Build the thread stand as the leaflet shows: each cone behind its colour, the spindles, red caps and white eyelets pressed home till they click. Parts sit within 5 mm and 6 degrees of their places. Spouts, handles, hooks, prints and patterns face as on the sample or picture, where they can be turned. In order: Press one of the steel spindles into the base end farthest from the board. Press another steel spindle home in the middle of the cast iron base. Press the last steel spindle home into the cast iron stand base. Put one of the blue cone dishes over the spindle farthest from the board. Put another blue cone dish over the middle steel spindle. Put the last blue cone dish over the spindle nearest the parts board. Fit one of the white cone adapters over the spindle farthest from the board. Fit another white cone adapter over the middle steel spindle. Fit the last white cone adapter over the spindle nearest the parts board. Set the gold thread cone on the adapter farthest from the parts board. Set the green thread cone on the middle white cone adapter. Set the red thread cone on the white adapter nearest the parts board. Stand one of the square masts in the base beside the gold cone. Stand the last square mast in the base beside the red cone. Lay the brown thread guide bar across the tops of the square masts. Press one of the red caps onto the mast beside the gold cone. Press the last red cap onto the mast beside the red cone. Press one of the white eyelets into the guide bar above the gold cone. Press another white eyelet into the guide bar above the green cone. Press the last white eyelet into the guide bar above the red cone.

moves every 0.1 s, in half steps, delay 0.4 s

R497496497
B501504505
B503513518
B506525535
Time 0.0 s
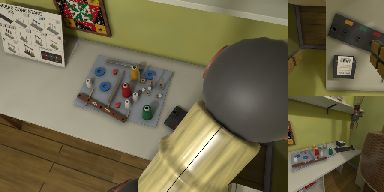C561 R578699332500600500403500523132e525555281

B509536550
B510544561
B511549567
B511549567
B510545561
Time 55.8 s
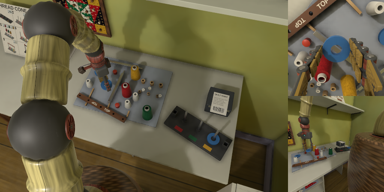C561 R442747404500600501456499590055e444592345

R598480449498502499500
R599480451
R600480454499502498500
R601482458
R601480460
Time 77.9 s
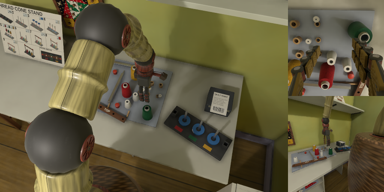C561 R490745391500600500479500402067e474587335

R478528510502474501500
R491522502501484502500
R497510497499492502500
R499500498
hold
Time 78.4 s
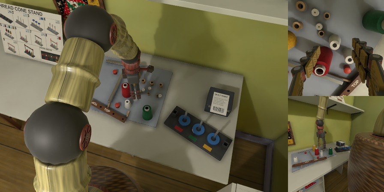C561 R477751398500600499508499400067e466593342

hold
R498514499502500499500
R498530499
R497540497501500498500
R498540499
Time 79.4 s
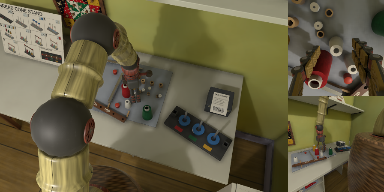C561 R476764399501600500516500401067e466602346

hold
hold
hold
R499496498500500500460
R499496498500500500460
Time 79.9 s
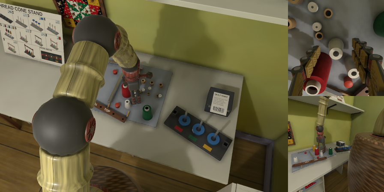C561 R476766399501600500516500401067e466604347

R499496498500500500460
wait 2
R501496498500500500460
R501496498500500500460
R498496499500500500460
R498496499500500500461
hold
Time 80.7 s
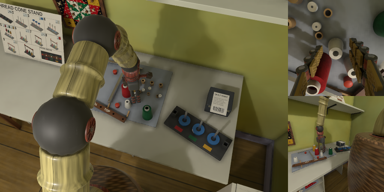C561 R476766399501600500516500401056e466604347

hold
hold
R499486498
R499468498
R504440495502502501500
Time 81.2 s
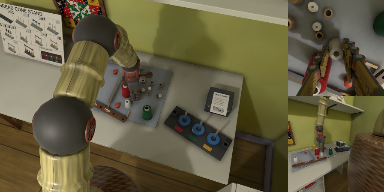C561 R476765399501600500516500401028e466604347

R509416490500508500500
R524408482500516500500
R542420470498528499500
R554442463498536499500
R558462463498538499500
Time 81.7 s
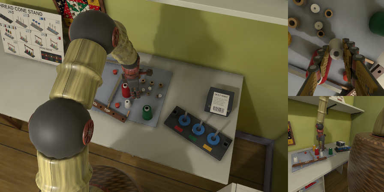C561 R477757398500600501515501401028e466599345

R558476463500538500500
R557482462500538500500
R557480462500538500500
R555480460498538499500
R557478462499538498500
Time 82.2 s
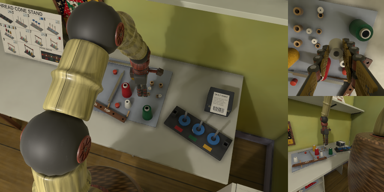C561 R489741390501600500487500401028e471585335

R555480461501540498500
R555480461500540500500
R557480460500538500500
R557480462498538499500
R555480461499538498500
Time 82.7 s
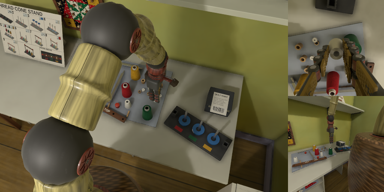C561 R503737382501600500456500410028e479580328

R555480461501538498500
R555480460500538500500
R557480460500538500500
R557480462500538500500
R557480462498538499500
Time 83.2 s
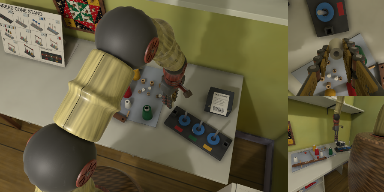C561 R520732371501600500424501434028e487577320

R555480461499538498500
R555480461501538498500
R555480461500538500500
R555478461500538500500
R555480461500538500500
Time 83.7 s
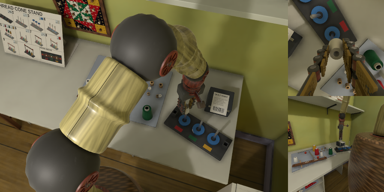C561 R534728362500600500408500462028e495575313

R557480462500538500500
R557480462498538499500
R555480461499538498500
R552484463501538498500
R545494467500538500500
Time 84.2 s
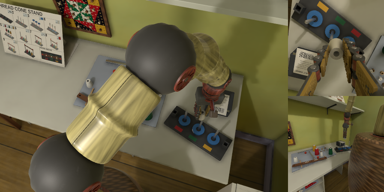C561 R549724352500600500400500497028e501573306

R537506473500538500500
R526522480500536500500
R518534487501536498500
R509538492501530498500
R502532494500522500500
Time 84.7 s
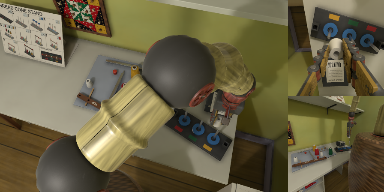C561 R565721342500600500407500535028e508573300

R497520497500514500500
R497508497
hold
hold
hold
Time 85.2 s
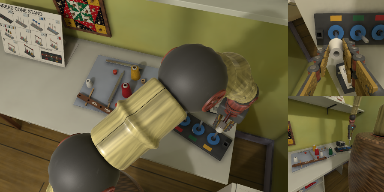C561 R569730340499600500419500559028e513579301

R499508498
R499520498499500502500
R499522498
R499516498
R497522497
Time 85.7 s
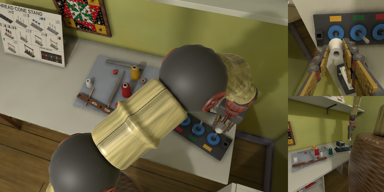C561 R568731340500600500420500560028e514580301

R497538497
R499562498
R500576500
R499570498
R499550498
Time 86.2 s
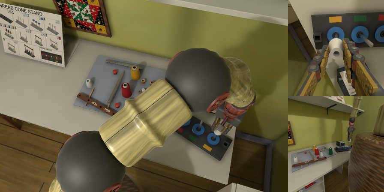C561 R568738340499600500420499560028e516584303

R497534497502500499500
R497526497
R499518498
R499510498
R499504498
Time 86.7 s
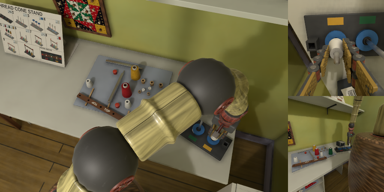C561 R569756340499600500420499560028e522597307

hold
hold
R499496498500500500518
hold
hold
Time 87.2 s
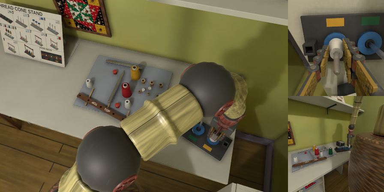C561 R568760340499600500420499560028e524601308

hold
hold
hold
R498494499
R498476499
R499452498
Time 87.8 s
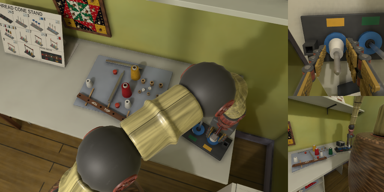C561 R568760340499600500420499560046e524601308

R499428498
R497412497
R496404499
R489406501
R460424516500496500500
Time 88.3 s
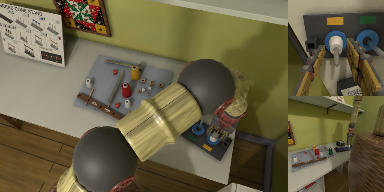C561 R569754340499600500420499560046e523597307

R431446530500490500500
R407476540498488501500
R400498546499486502500
R395512547500486500500
R396512545500486500500
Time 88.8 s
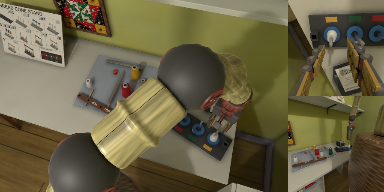C561 R563732342500600501419499559046e513581303

R396510543502488501500
R396510543501488502500
R398510544501486502500
R398510546501486502500
R397510548502486501500
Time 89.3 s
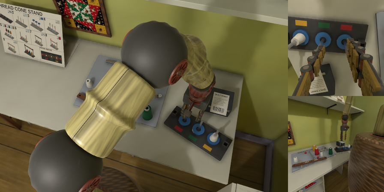C561 R539732354500600499413501549046e499576310

R396510545502486501500
R396512545501486502500
R396512543501486502500
R396510545501486502500
R396510545502488501500
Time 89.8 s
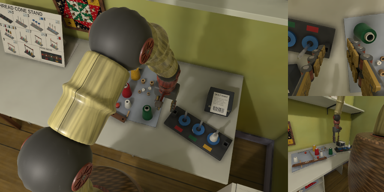C561 R510736368501600500407501537046e485576319

R398510546502488501500
R400516544501486502500
R417538537501484502500
R438560528501486502500
R467562514499490502500
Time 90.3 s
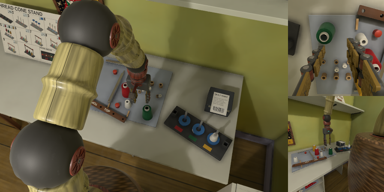C561 R485739379501600500403501526046e470579328

R490546506502492501500
R501524498
hold
hold
hold
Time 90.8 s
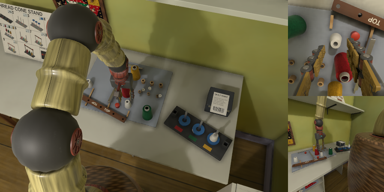C561 R466752388500600499401501513046e459589338

R500514500
R501530502
R502542501498500501500
R502540501
R501532496
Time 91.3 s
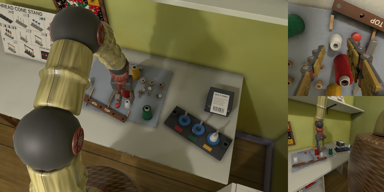C561 R466754388500600500401500512046e459591339

R499520496
R499508496
hold
hold
R501496498500500500460
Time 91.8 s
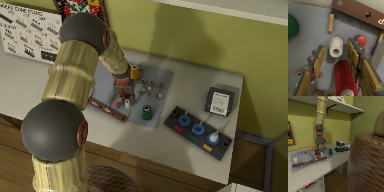C561 R466765388500600499401500512046e460600344

R501496498500500500460
R499498498500500500460
R499498498
R499496498500500500460
R501496498502500499464
hold
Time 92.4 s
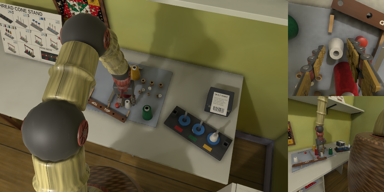C561 R466765388500600499401500512046e460601344

R499496498500500500500
hold
hold
R501486498
R501468498
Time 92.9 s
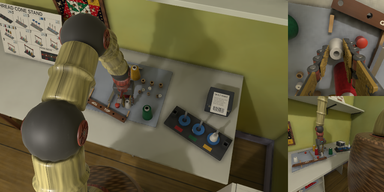C561 R466766388500600500401500512029e460601344

R502440499500502500500
R506414493
R519398491500504500500
R538398482500506500500
R562414472498510499500
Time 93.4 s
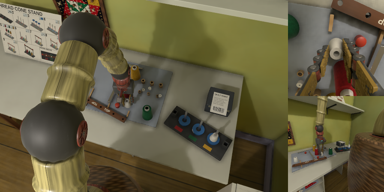C561 R466763389500600500401500512028e460598343

R585438464498514499500
R599460458498516499500
R606474457498516499500
R606480455498516499500
R605482453501518498500
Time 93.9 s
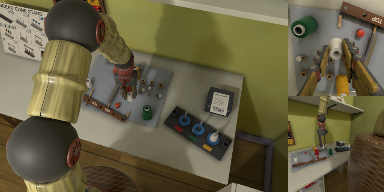C561 R474739385500600501401500517028e463580331

R605482453501518498500
R605482453499518498500
R605482453499518498500
R604482455499518498500
R604480455499518498500
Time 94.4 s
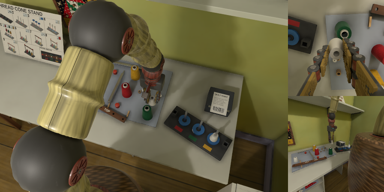C561 R498733375499600500405499530028e478575321

R607480453499516498500
R604486455501516498500
R600492456501518498500
R577506464499518498500
R548522478499514498500
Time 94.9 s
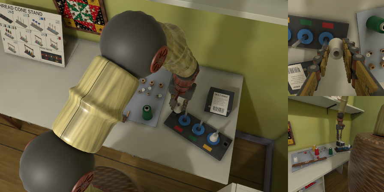C561 R529728362499600500412499547028e492573313

R520526489
R505514497501502498500
hold
hold
hold
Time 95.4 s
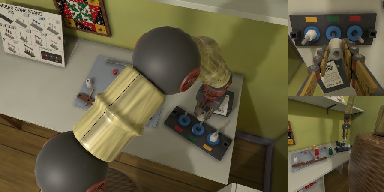C561 R551729353499600500420499560028e504577308

hold
R501510496
R504520495
R502522494
R501516498
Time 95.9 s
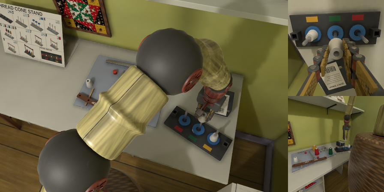C561 R552731353500600500420500560028e505578308

R499522498
R499536498
R499560498
R499576498
R499570498
